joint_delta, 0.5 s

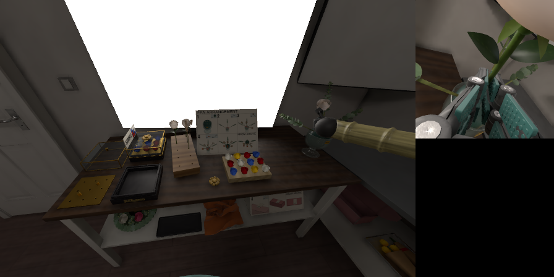R joints 120 60 54 101 23 60 -105, 934 -508 1044, 87 -42 -26, -33 -89 32, 4. Torso joints 527. Base. Camera 138 13 1395, 82 13 -55, 16 -99 0

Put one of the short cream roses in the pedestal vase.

R486499493486484484515496
